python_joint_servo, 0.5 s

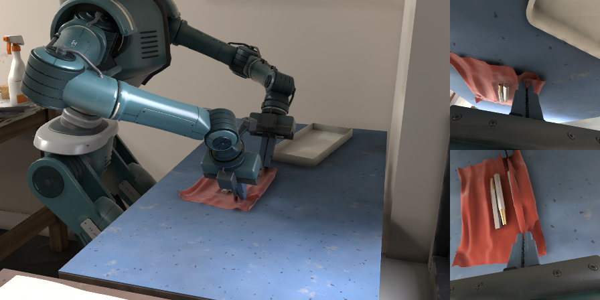R joints 65 82 -88 110 -67 50 -66, 385 -298 28, 12 56 -82, 98 -21 0, 2. L joints 65 15 -82 87 87 -59 -36, 422 -104 27, -11 -58 -81, 98 -19 0, 2. Torso joints 317. Base. Camera 502 -1342 475, -13 94 -32, 99 15 1
right.servo_j([1.133, 1.437, -1.537, 1.911, -1.175, 0.878, -1.158])
right.gripper.move(0.002)
left.servo_j([1.135, 0.267, -1.435, 1.521, 1.510, -1.035, -0.633])
left.gripper.move(0.002)
torso.move(0.317)
base.move(0.000, 0.000, 0.000)

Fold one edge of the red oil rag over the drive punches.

right.servo_j([1.133, 1.439, -1.537, 1.912, -1.177, 0.879, -1.158])
right.gripper.move(0.000)
left.servo_j([1.136, 0.266, -1.435, 1.519, 1.511, -1.037, -0.633])
left.gripper.move(0.000)
